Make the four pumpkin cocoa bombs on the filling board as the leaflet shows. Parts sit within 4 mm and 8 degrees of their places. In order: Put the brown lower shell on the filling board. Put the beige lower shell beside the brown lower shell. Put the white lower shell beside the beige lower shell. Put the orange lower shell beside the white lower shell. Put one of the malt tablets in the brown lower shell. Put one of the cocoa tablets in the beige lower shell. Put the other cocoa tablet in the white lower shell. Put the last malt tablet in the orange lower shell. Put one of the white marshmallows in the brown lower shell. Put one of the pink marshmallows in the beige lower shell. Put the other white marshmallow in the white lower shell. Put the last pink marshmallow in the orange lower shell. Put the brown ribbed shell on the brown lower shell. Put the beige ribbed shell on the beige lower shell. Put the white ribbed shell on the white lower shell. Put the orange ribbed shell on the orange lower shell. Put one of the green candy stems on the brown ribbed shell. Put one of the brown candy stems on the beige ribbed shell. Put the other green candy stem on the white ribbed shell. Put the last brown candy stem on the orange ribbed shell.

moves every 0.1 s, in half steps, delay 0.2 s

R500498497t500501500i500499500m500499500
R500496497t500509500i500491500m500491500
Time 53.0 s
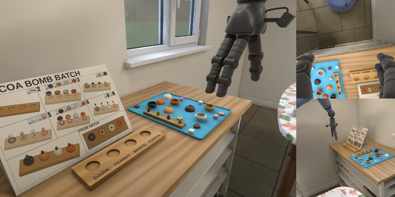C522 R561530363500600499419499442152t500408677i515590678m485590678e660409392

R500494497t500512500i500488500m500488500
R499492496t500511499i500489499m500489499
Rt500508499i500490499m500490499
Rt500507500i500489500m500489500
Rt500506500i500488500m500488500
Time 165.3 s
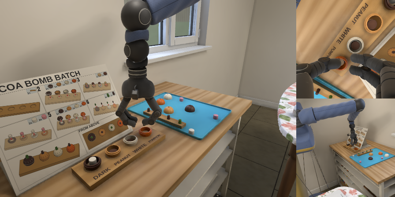C522 R498580401499600499401499513019t500479659i515520660m485520660e585448447

R563496585
R563498585e578492535
R560498587502498499500e575490531
R559498589e571490526
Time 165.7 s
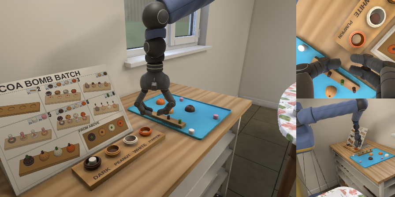C522 R513580419499600500401499513019t500479659i515520660m485520660e603446456

R556498591500498500500e575494525
R554496592500498500500e570498522
R552496594e565498518
R550498593502498499500e557498514
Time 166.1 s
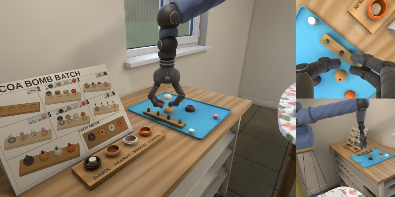C522 R526580442499600500401499511019t500479659i515520660m485520660e619444462

R548498594e553502512
R546496596500498500500e551500511
R546498596500498500500e545500508
R546500596e538500506
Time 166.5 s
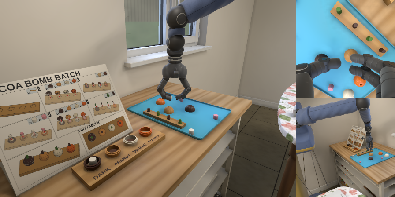C522 R536580461500600500400500509019t500479659i515520660m485520660e632443465

R545502594502498499500
R545504594
R542512587
R535518571
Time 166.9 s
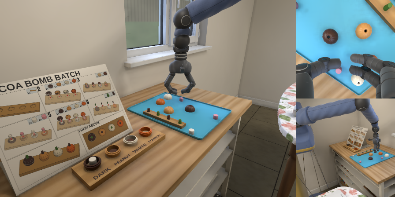C522 R545581482500600499400500508019t500479659i515520660m485520660e640443466

R522524544e504516502
R508524517503498500500
R501514502
hold
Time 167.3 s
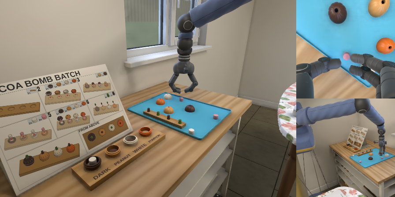C522 R551587493500600500400500507019t500479659i515520660m485520660e642446466

hold
hold
hold
hold
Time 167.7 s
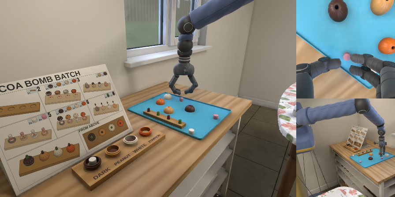C522 R551587493500600500400500507019t500479659i515520660m485520660e642447467

R498496497
R496496495
hold
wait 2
R499508498
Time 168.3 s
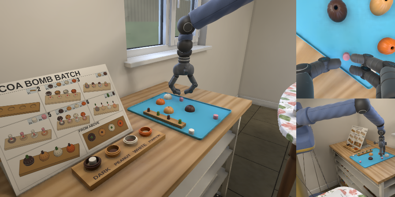C522 R550587493500600500400500507019t500479659i515520660m485520660e642447467

R498518497
R498526497
R499526498
R500520497
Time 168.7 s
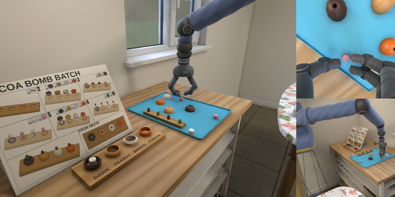C522 R550591493500600500400500507019t500479659i515520660m485520660e641449467

R500512497
hold
hold
Rt500506500i500496500m500496500
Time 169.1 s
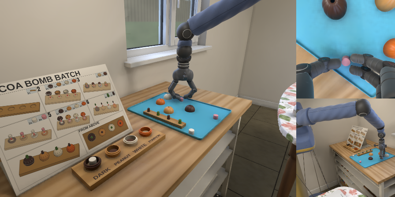C522 R550595493500600500400500507019t500479659i515520660m485520660e640452467

R500498497i500495500
Rt500506500i500495500m500495500
Rt500504500i500495500m500495500
Rt500498500i500495500m500501500
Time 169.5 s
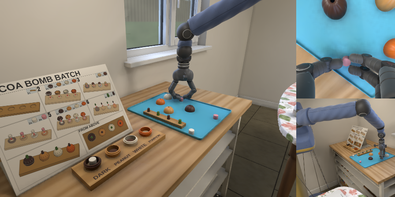C522 R550595493500600500400500507009t500484659i515515660m485517660e640452467

Ri500495500m500501500
Ri500494499
Ri500495500
Rt500502499i500500499m500498499
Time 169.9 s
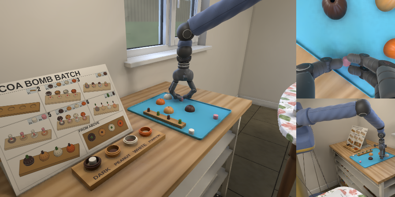C522 R550595493500600500400500507009t500482659i515510660m485517660e640452467

hold
hold
R499480496
R497458492e499480498
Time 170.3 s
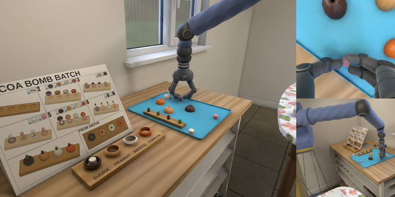C522 R550595493500600500400500507008t500483658i515510659m485516660e640452467

R490436477e503464498
R485424458e502458496
R478428436
R472442418
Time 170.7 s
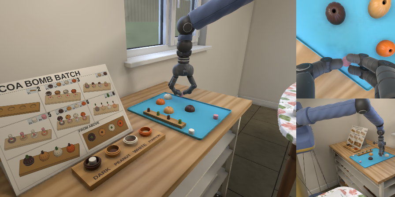C522 R549583489499600501400499507008t500483658i515510659m485516660e642444466

R468462406
R462474403e471490495
R464484399e462494494
R463490397e457500493
